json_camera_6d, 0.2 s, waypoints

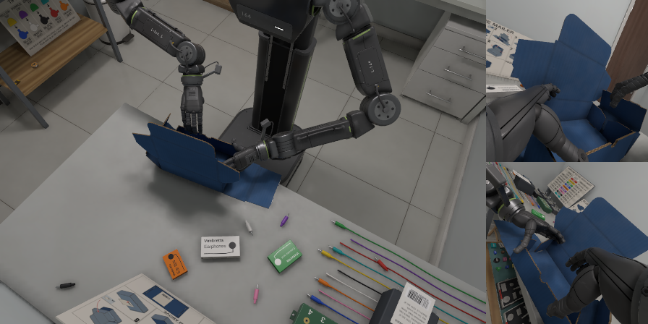R -136 -124 1010, 0 64 77, 2 77 -63, 69, tips 13 -1 104, 18 80 105, 3 80 105, -11 80 102, -23 81 89. L -70 -24 1006, -86 -12 49, 45 -62 64, 81, tips 17 32 89, 18 -110 90, 4 -111 91, -11 -111 88, -26 -107 67. Base. Camera 1740, 3 -50 -86
{"right": {"position": [-0.136, -0.124, 1.010], "rotation": [1.000, -0.015, 0.012, 0.020, 0.772, -0.635], "gripper": 0.069, "thumb": [0.013, -0.001, 0.104], "index": [0.018, 0.080, 0.105], "middle": [0.003, 0.080, 0.105], "ring": [-0.011, 0.080, 0.102], "little": [-0.023, 0.081, 0.089]}, "left": {"position": [-0.070, -0.024, 1.006], "rotation": [-0.230, -0.772, -0.593, 0.448, -0.625, 0.639], "gripper": 0.081, "thumb": [0.017, 0.032, 0.089], "index": [0.018, -0.110, 0.090], "middle": [0.004, -0.111, 0.091], "ring": [-0.011, -0.111, 0.088], "little": [-0.026, -0.107, 0.067]}, "base": [0.000, 0.000, 0.000]}

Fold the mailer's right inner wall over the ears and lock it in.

{"right": {"position": [-0.174, -0.146, 0.996], "rotation": [0.982, -0.167, 0.088, 0.178, 0.659, -0.731], "gripper": 0.068, "thumb": [0.013, 0.000, 0.104], "index": [0.018, 0.080, 0.105], "middle": [0.003, 0.079, 0.105], "ring": [-0.011, 0.080, 0.102], "little": [-0.024, 0.081, 0.089]}, "left": {"position": [-0.073, -0.024, 1.014], "rotation": [-0.219, -0.757, -0.615, 0.450, -0.638, 0.625], "gripper": 0.081, "thumb": [-0.005, 0.029, 0.088], "index": [0.018, -0.110, 0.090], "middle": [0.004, -0.110, 0.091], "ring": [-0.011, -0.111, 0.088], "little": [-0.034, -0.106, 0.067]}, "base": [0.000, 0.000, 0.000]}
